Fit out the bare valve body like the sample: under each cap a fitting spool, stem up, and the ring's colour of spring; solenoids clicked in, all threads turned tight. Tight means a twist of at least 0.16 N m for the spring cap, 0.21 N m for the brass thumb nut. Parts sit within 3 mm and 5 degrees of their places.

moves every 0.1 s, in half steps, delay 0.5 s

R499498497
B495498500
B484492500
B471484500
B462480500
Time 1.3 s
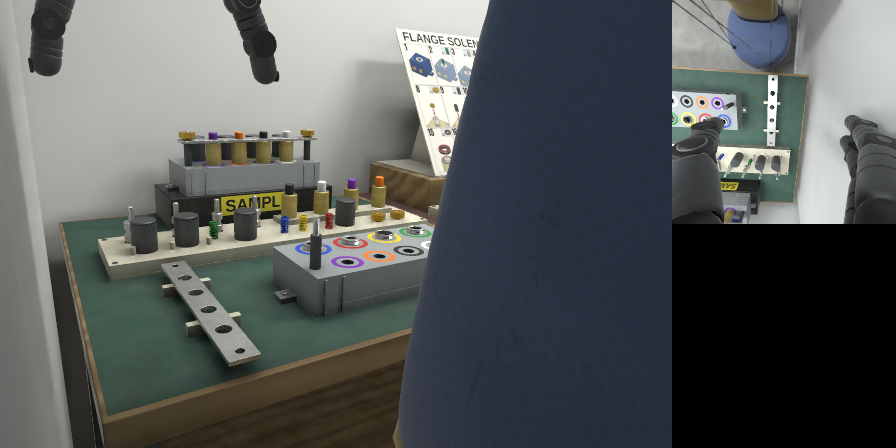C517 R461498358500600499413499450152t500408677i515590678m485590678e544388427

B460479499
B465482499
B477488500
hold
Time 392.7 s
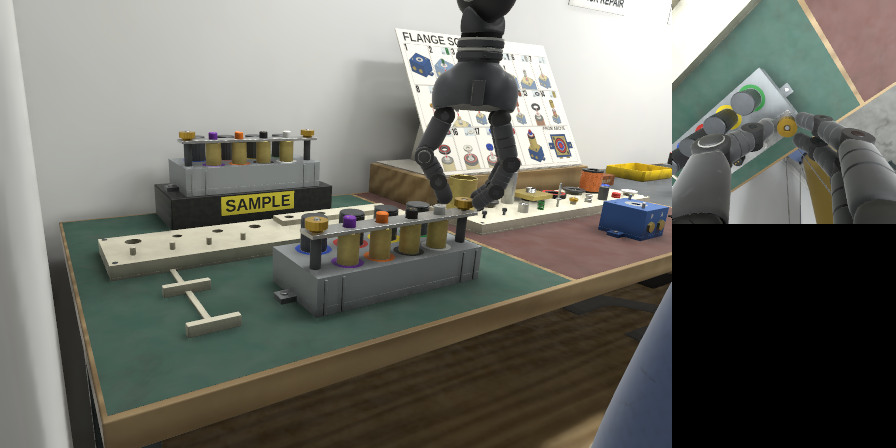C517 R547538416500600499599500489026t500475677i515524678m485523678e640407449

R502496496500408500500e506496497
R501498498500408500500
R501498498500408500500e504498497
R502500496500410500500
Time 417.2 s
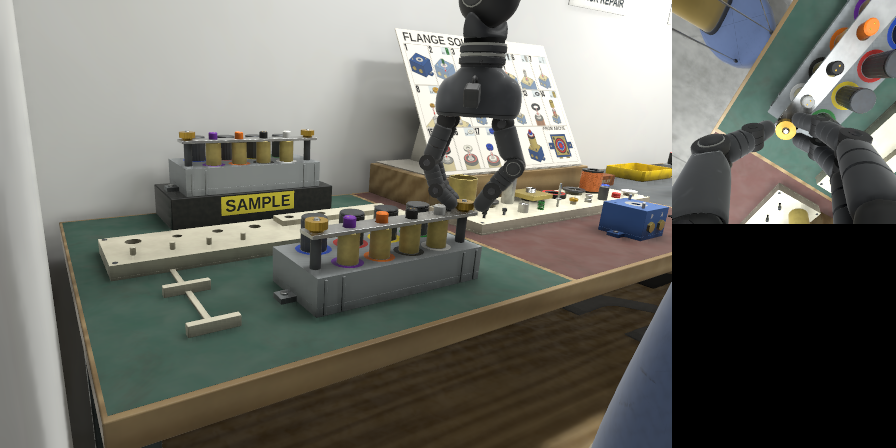C517 R548539415501600499411501545022t500477676i515520677m485523678e641415453

R499452497e517480484
R499466497i500501500e512482486
R499478497e510480485
R499488497e507486490
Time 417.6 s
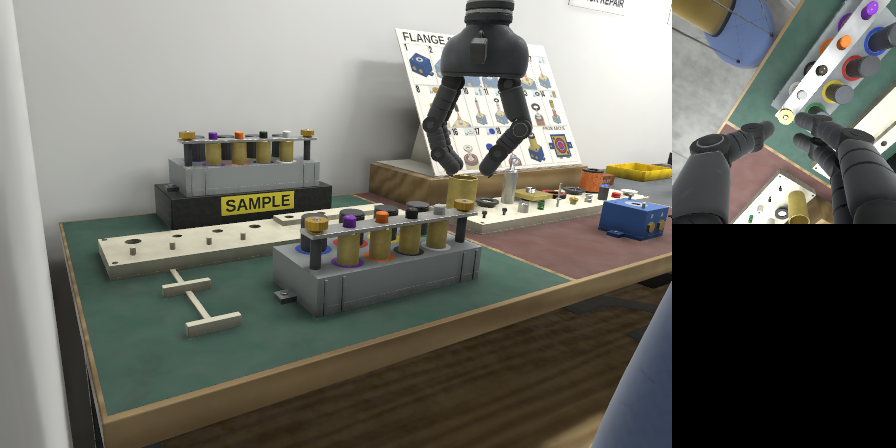C517 R548525415500600500411500545024t500476676i515523678m485523678e646407448

R499496497
hold
hold
hold
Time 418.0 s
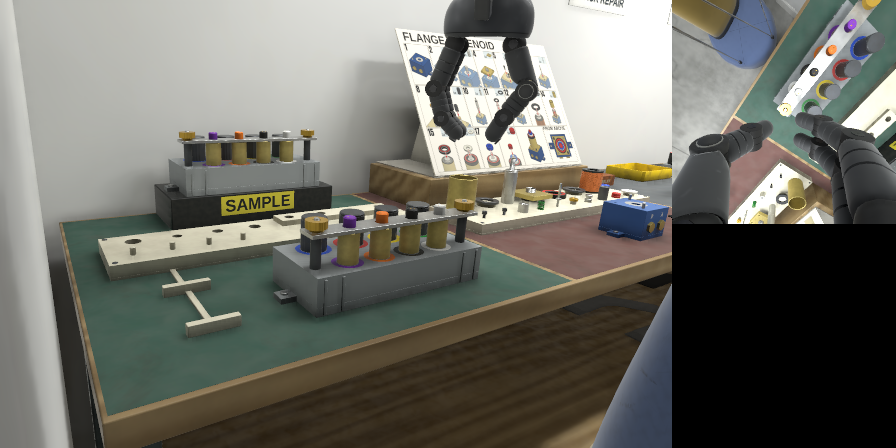C517 R548514415500600499411501545027t500474677i515524678m485524678e649402444

hold
hold
hold
hold
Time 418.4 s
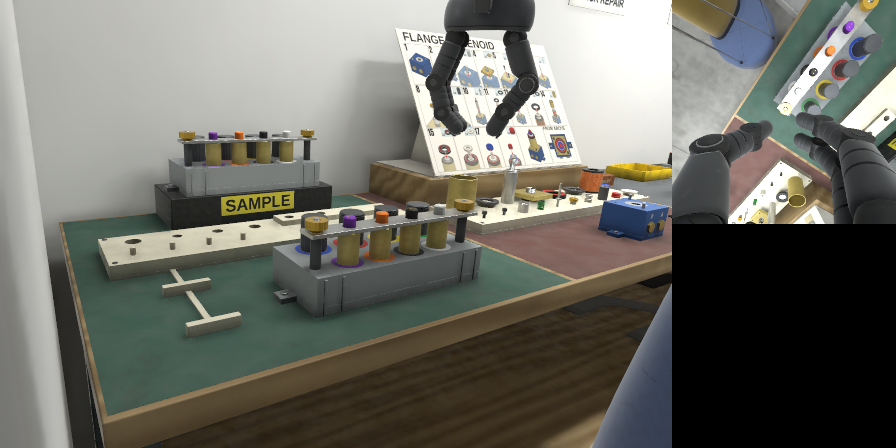C517 R548513415501600499411501545028t500474677i515524678m485524678e650399442

hold
hold
hold
hold
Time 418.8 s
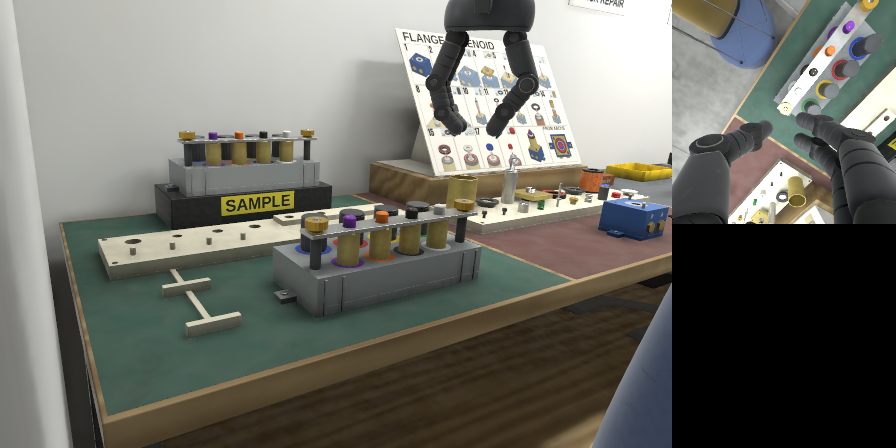C517 R548513415501600499411501545028t500474677i515524678m485524678e650399442

hold
hold
hold
hold
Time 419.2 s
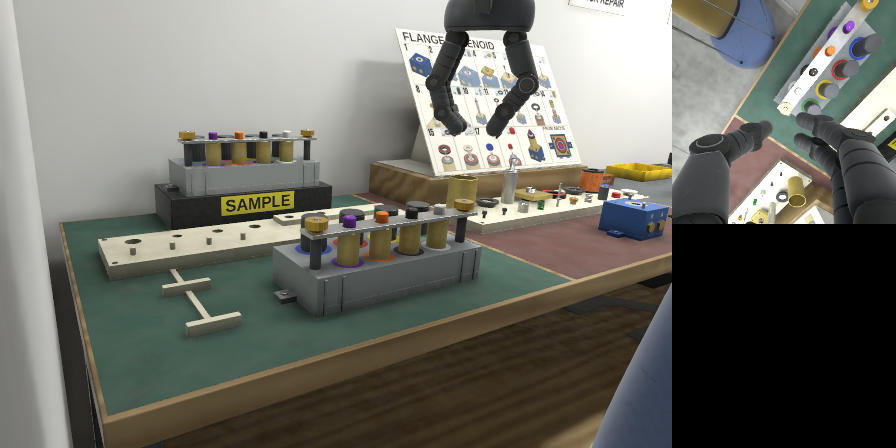C517 R548513415501600499411501545028t500474677i515524678m485524678e650399442

done
